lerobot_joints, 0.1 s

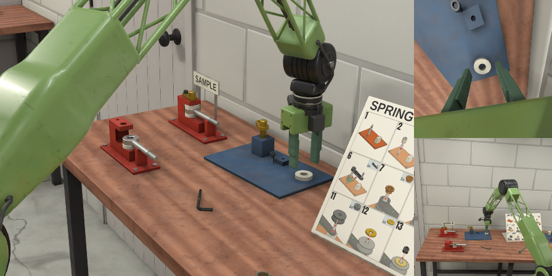R joints 15 52 90 0 38 -70, 918 -236 41, 0 0 -100, 81 -59 0, 50. Torso joints 703. Base. Camera -493 -606 666, 86 37 -36, 40 -92 0
{"j1.pos": 15.4, "j2.pos": 51.7, "j3.pos": 90.2, "j4.pos": 0.0, "j5.pos": 38.4, "j6.pos": -69.6, "grip.pos": 48, "t1.pos": 703.4, "forward.pos": 0.0, "left.pos": 0.0, "turn_left.pos": 0.0}

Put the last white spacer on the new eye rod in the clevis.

{"j1.pos": 15.5, "j2.pos": 52.1, "j3.pos": 90.5, "j4.pos": -0.1, "j5.pos": 37.6, "j6.pos": -69.5, "grip.pos": 48, "t1.pos": 703.3, "forward.pos": -0.2, "left.pos": -0.2, "turn_left.pos": 0.0}
